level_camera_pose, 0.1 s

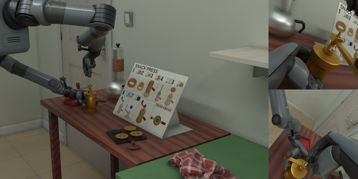R -238 406 1784, 0 100 -1, -41 0 91, 15, tips 16 30 123, 25 60 124, 6 62 125, -14 43 56. L -236 574 1796, 54 47 -70, -79 0 -62, 50, tips 17 -13 124, 26 -79 125, 6 -80 124, -13 -42 57. Base. Camera 616, 0 27 96, 100 0 0
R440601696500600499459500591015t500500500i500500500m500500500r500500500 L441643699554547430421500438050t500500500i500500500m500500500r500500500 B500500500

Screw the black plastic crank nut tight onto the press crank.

R441606698500600500459500591000t501510497i500496499m500494498 L441643699554547430421500438035t504457487i498523495m500523493r500501500
